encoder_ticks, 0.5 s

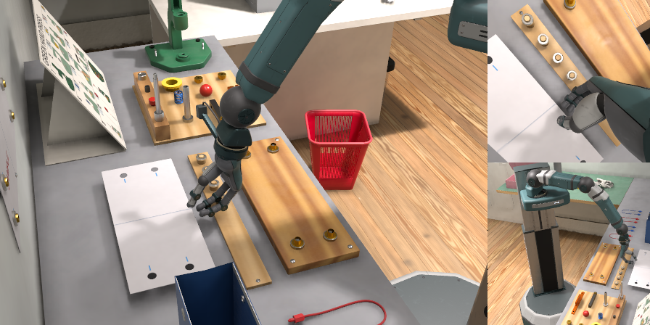R joints -53 85 62 21 171, 465 516 35, 39 66 -65, -29 -58 -76, 17, tips 15 31 124, 24 63 125, 6 63 125. Torso joints 873. Base. Camera -135 1216 811, 46 -66 -59, -82 -57 0
1448,3011,2750,2284,3996,17,15,31,124,24,63,125,6,63,125,873,0,0,2048

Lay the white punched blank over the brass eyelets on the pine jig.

1448,3059,2685,2301,3995,17,15,30,124,24,63,125,7,63,125,873,0,0,2048
